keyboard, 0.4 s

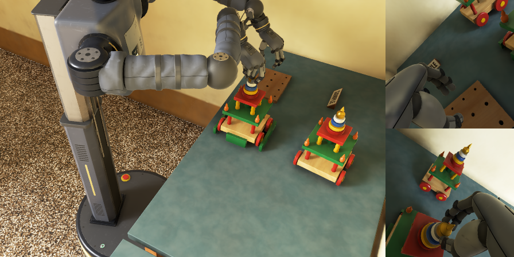R 206 845 1075, 0 100 1, 77 0 -64, 16, tips 14 30 124, 24 63 125, 6 59 124, -10 43 56, -22 41 51. L 312 948 1309, 1 100 0, -79 0 61, 40, tips 15 -19 124, 24 -74 125, 7 -74 125, -10 -40 66, -22 -39 59. Base. Camera 1101, 0 71 70, 100 0 0

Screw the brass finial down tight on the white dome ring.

R> a1 e8 x14 thumb 0 -7 2 index 0 3 0 middle 0 4 3 L> x1
